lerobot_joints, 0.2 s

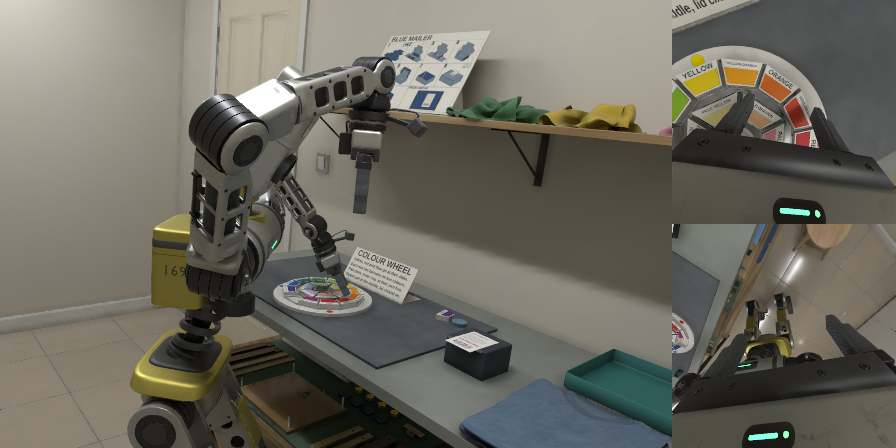R joints -8 144 54 96 -28 108 -132, 283 -189 450, 0 0 -100, 0 -100 0, 110. L joints 26 131 -72 132 -110 10 36, 272 474 74, 52 4 -85, 8 -100 0, 79. Torso joints 384. Base. Camera 272 -1117 598, -3 98 -20, 99 5 9
{"right_j1.pos": -7.9, "right_j2.pos": 144.1, "right_j3.pos": 53.8, "right_j4.pos": 95.8, "right_j5.pos": -28.5, "right_j6.pos": 107.6, "right_j7.pos": -131.9, "right_grip.pos": 100, "left_j1.pos": 26.2, "left_j2.pos": 130.6, "left_j3.pos": -71.5, "left_j4.pos": 132.2, "left_j5.pos": -110.4, "left_j6.pos": 10.2, "left_j7.pos": 36.5, "left_grip.pos": 71, "t1.pos": 383.9, "forward.pos": 0.0, "left.pos": 0.0, "turn_left.pos": 0.0}

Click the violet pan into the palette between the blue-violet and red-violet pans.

{"right_j1.pos": -7.9, "right_j2.pos": 144.3, "right_j3.pos": 53.8, "right_j4.pos": 95.6, "right_j5.pos": -28.3, "right_j6.pos": 107.8, "right_j7.pos": -131.9, "right_grip.pos": 100, "left_j1.pos": 19.1, "left_j2.pos": 125.9, "left_j3.pos": -59.0, "left_j4.pos": 125.9, "left_j5.pos": -87.5, "left_j6.pos": 15.5, "left_j7.pos": 15.8, "left_grip.pos": 71, "t1.pos": 383.1, "forward.pos": 0.0, "left.pos": -0.1, "turn_left.pos": 0.0}
